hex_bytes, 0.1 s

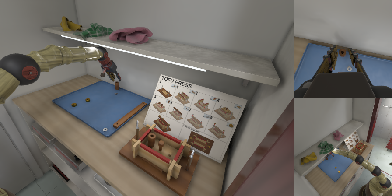R -210 452 1000, 19 81 55, 95 -1 -32, 41. Base. Camera 554, 3 52 85, 100 -6 0

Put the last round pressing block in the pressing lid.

8047F880D837781807B0C800800800
